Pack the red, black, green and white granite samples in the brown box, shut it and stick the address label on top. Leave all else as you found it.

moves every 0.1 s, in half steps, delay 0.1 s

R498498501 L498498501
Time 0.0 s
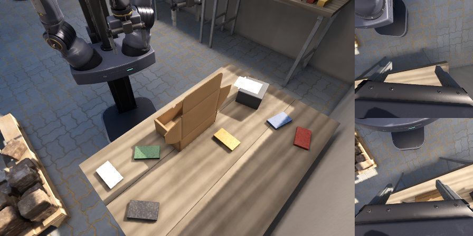C552 R455607426500600500590500544110e381535447 L512609484500600500590500544110e464537545

E490502
E465507
R496500501 E432514
E403521
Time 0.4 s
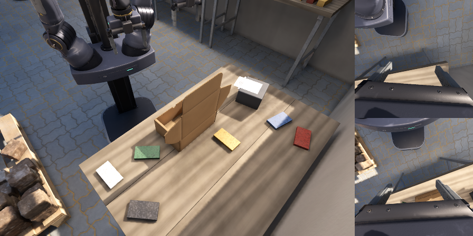C552 R455607426500600500590500544110e381535447 L512609484499600500590500544110e464537545

E388524
E394523
E417517
hold
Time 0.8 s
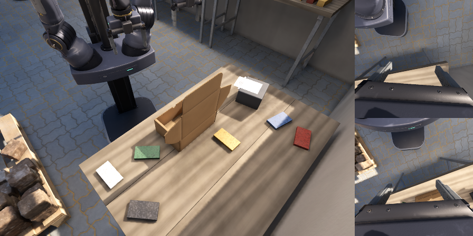C552 R455607426500600500590500544110e381535447 L512609484499600500590500544110e464537545

R497498500
hold
hold
hold
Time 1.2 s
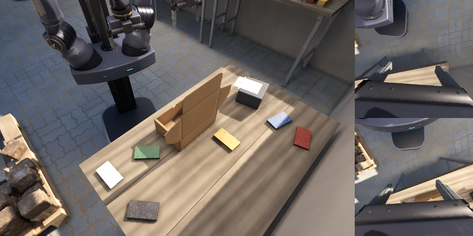C552 R455607426500600500590500544110e381535447 L512609484499600500590500544110e464537545

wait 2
B502501500
B509504500
B520509500
B532515501
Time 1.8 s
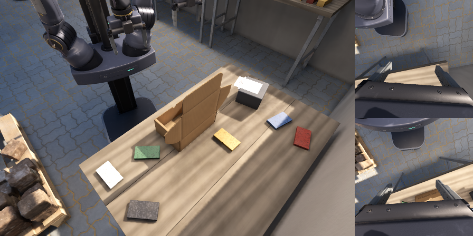C552 R456606425500600500590500544110e382535446 L513609483500600500590500544110e465537544

B542520501
B551524501
B556526501
B557526501
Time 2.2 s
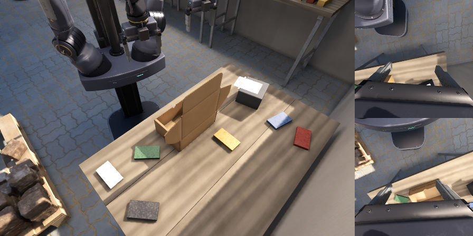C552 R473607411500600500590500544110e397535434 L530609470500600500590500544110e480537532

B557527501
B554525501
B550523501
B541519501
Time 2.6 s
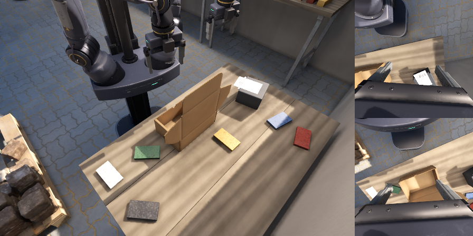C552 R494607395500600500590500544110e417535417 L551609453499600500590501544110e500537516

L493498503 B531515500
B519509500
B508504500
hold
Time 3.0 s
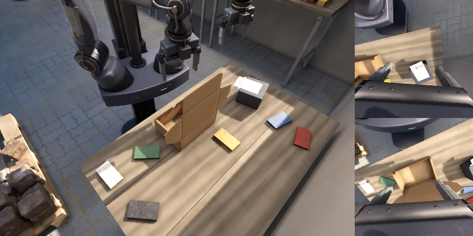C552 R505607387500600500590500544110e429535407 L561610445499600500590501544110e512537507

hold
hold
hold
hold
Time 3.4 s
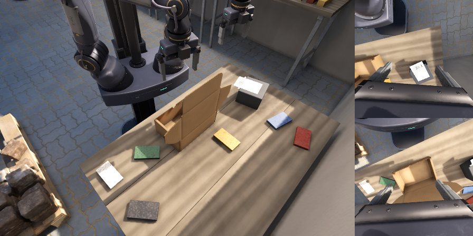C552 R504607387500600500590500544110e430535407 L560609446499600500590500544110e512537506

hold
R494500498500500500470 L499500497
R478514482500498500500 L514510481498496499500
R459528460500494500500 L531524458496490495500
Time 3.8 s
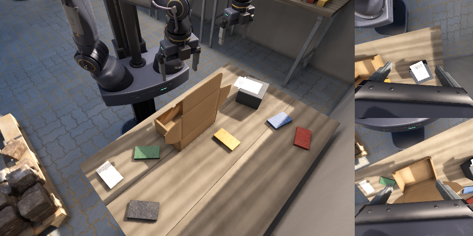C552 R504607386500600500590500544110e430535407 L561610445500600500590500545110e513537506

R440542441500490500500 L548536435494486494500
R426552430500488500500 L562542421493484493500
R422556425500488500500 L568546415491482492500
R420556424500488500500 L568546415492482490500
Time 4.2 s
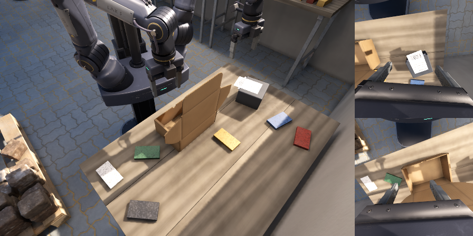C552 R491617373500600500586500551080e423535403 L573618431504600496584499554110e523535494

R422556425500488500500 L568546415492482490500
R420556424498488499500 L569548413491480492500
R422554425498490499500 L568546415491480492500
R421554427500490500500 L567546417492482490500
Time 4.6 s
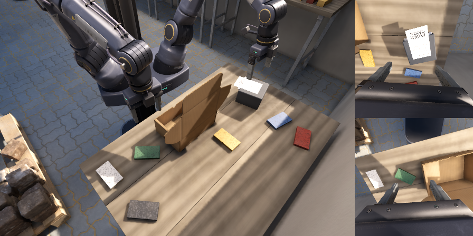C552 R474630356500600500581500558080e417536398 L588629412510599492576498565110e536537475

R422556425500488500500 L568546415490482489500
R419558423500488500500 L570546412490482489500
R422556425498488499500 L569544413491482492500
R422556425497488501500 L569546413491482492500
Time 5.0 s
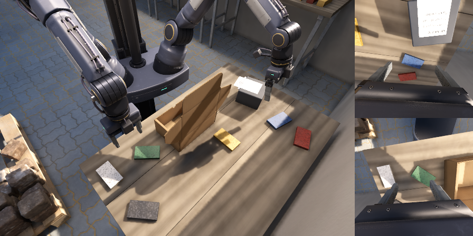C552 R457642340500600501576499565080e414539390 L602639394518598488566497575110e547544457

R425552427499488502500 L569546416492480490500
R431548433500490500500 L568544418492480490500
R443540448498492499500 L566544418489482491500
R460528463498494499500 L561540425491484492500
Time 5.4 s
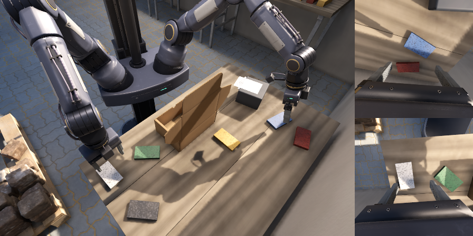C552 R442653324500600501570499571080e412546380 L617650375525596486555498584110e555558440

R480512483 L550530444493488493500
L536520459494490494500
L517508480
hold
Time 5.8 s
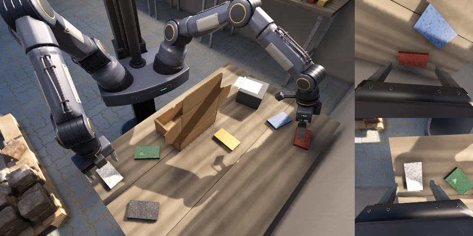C552 R438656321501600500569499572080e411548376 L627656364530594484547500588110e560572428

hold
hold
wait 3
R499498502 L499496502
hold
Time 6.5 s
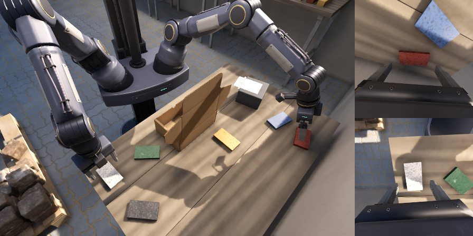C552 R439656321501600500569500572080e411548376 L627656363530594484547500588110e560573427

hold
R499498502
hold
R499510502
R499532502
R497548501
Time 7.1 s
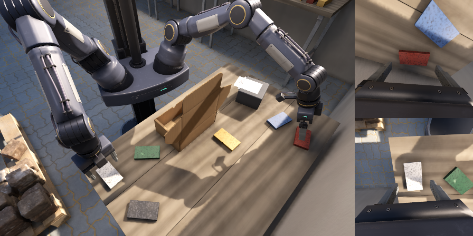C552 R439657321501600500569500572080e411549376 L627656363530594484547500588110e560572427

R496548502
R496544502
R499540502
R499530502
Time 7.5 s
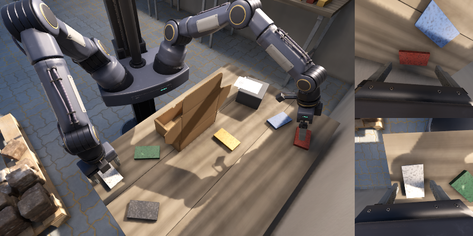C552 R438667321500600500569499572080e413553371 L627656363530594484547500588110e560572427

hold
hold
hold
hold
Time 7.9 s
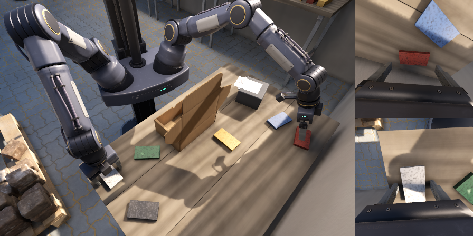C552 R438671321501600500569500572080e414555369 L627656363530594484547500588110e560572427

R500500500500498500460
R499500502500498500460
R499498502500500500460
hold
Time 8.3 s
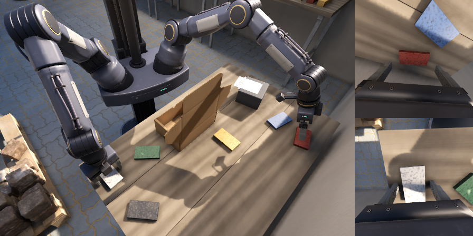C552 R438671321500600500568499573080e414555369 L627656363530594484547500588110e560572427

hold
R499500502500500500460
R499500502500500500490
R499500502500500500490
R499494502500500500490
R502470504
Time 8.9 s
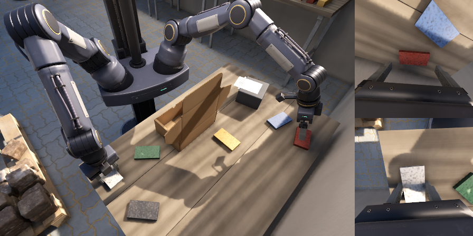C552 R438671321500600500569500573054e414555369 L627656363530594484547500588110e560572427

R511442509
R532426527
R556424547
R575440561500502500500
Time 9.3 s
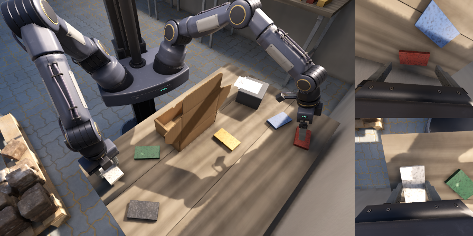C552 R442661323501600500569499573054e413549375 L627656363530594484547500588110e560572427

R585456568
R589464573500502500500
R590464571500502500500
R592464575
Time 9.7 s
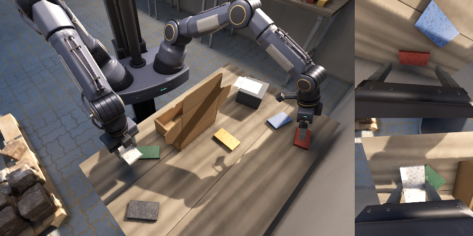C552 R459650337500600500570500572054e418543384 L627656363530594484547500588110e560572427

R592466575500502500500
R589472573
R592476572
R596480572501502498500
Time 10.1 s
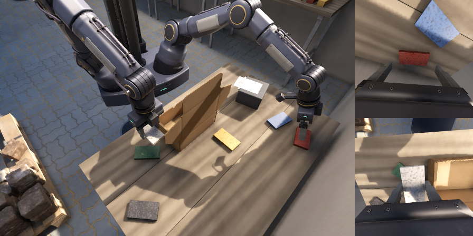C552 R479644353500600500571501571054e426541390 L627656364530594484547500588110e560572427

R595486571
R589494568
R585498563
R568498550500502500500
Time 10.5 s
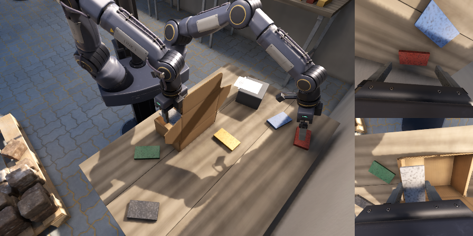C552 R500641368500600500571500570054e438542395 L627656363530594484547500588110e560572427

R547498534
R523498519
hold
hold
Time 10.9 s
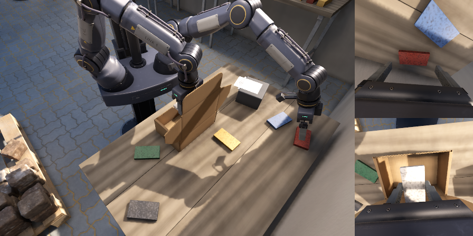C552 R511641376500600500572500569054e446544397 L627656364530594484547500588110e560572427

hold
hold
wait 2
R496498500
hold
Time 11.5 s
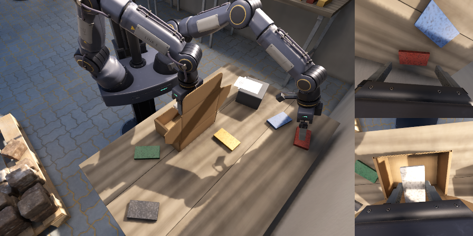C552 R511641376500600500572500569054e446544397 L627656364530594484547500588110e560572427

hold
hold
R498522499
R501546498
R501566498
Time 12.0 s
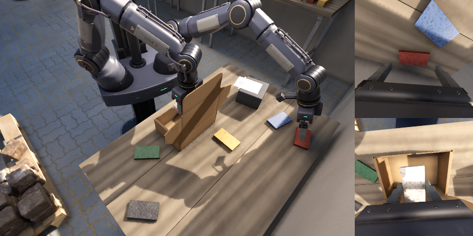C552 R511643376500600500572500569054e446544397 L627656364530594484547500588110e560572427

R498570499
R497572501
R496566502
R496554502
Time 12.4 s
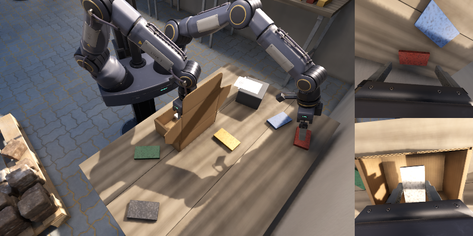C552 R511658375500600500572500569054e453550394 L627656364530594484547500588110e560572427

R497540501
R499530502
R497526501
R497514501
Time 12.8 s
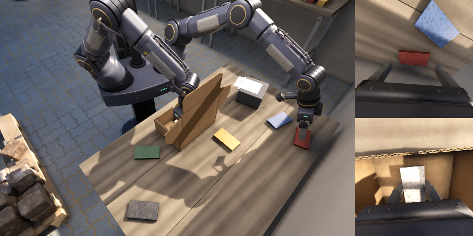C552 R511668375500600500572500569054e458554392 L627656364530594484547500588110e560572427

hold
hold
R497500501500500500526
hold
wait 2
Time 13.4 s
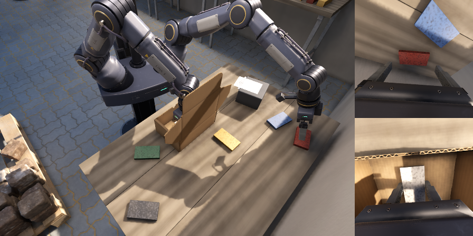C552 R511670375500600500572500569054e459555391 L627656364530594484547500588110e560572427

hold
hold
R499484502
R499458502498498499500
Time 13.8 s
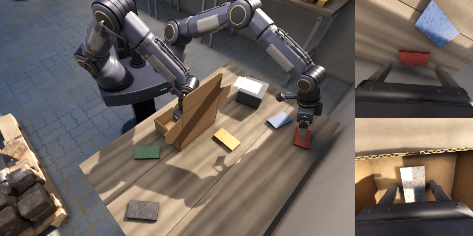C552 R511670375500600500572500569080e459555391 L627656364530594484547500588110e560572427

R494430498499496497500
R486410496499492497500
R469408485499486497500
R446416473499476494500
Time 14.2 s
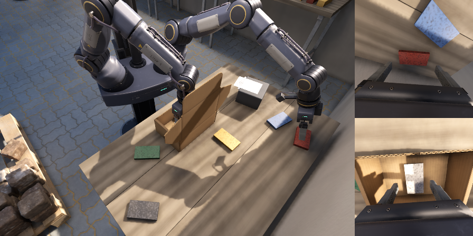C552 R510657375501600500570499571080e451549393 L627656364530594484547500588110e560572427

R422440463497470493500
R409462457496464491500
R404480454496462491500
R402488453496462491500
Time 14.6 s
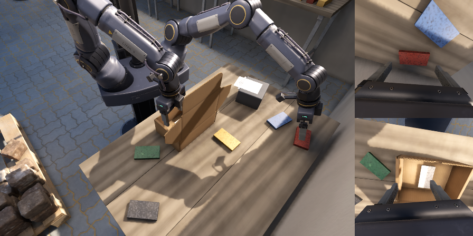C552 R496644367507600499553498585080e432541392 L627656363530594484547500588110e560573427

R404498449496460491500
R410514441495456490500
R425534439495454490500
R447550441495458492500
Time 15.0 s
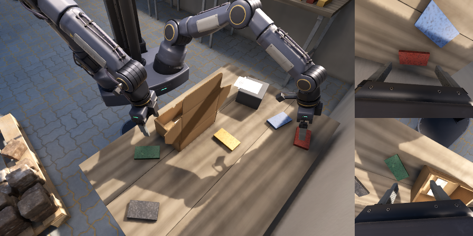C552 R476644356515599499525497597080e413539390 L627656364530594484547500588110e560573427

R468552449495466492500
R483546463497474493500
R491530480498484496500
R497510493
